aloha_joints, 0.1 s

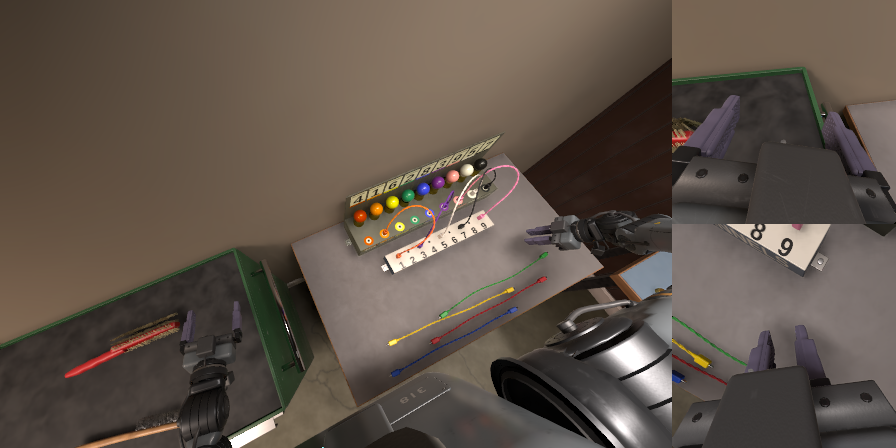R joints -14 91 -70 61 17 43 62, 164 -738 115, 31 25 -92, 64 -77 0, 26. L joints -50 6 6 137 -10 -20 -3, 351 246 250, 91 -12 -40, -21 -96 -18, 94. Torso joints 581. Base. Head -25 68. Camera 211 -24 888, 33 -16 -93, -42 -91 0
[-0.864, 0.105, 0.097, 2.392, -0.175, -0.356, -0.051, 1.00, -0.239, 1.586, -1.225, 1.066, 0.296, 0.757, 1.075, 0.28, 0.581, 0.000, 0.000, 0.000, -0.435, 1.195]

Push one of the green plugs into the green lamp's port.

[-0.864, 0.105, 0.097, 2.392, -0.175, -0.356, -0.051, 1.00, -0.228, 1.615, -1.168, 1.088, 0.041, 0.723, 0.827, 0.28, 0.581, 0.000, 0.000, 0.000, -0.433, 1.194]
